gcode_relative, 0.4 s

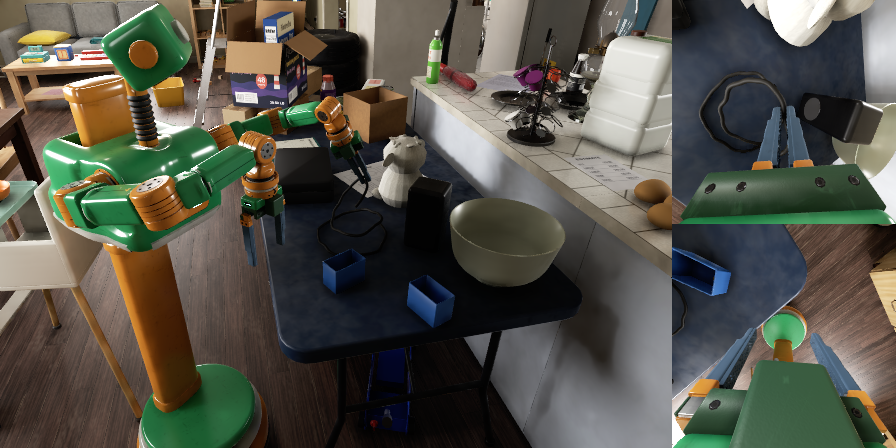R 328 34 191, 0 0 -100, 0 -100 0, 80. L 317 472 173, 32 33 -89, 79 43 44, 7. Camera 876 -553 743, -46 72 -53, 84 54 0

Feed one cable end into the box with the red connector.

T1 G91 G1 X-0.1 Y-0.2 Z0.1
T2 G91 G1 X3.3 Y-0.4 Z86.8 A7.7 B-10.7 C-9.0 S0.0
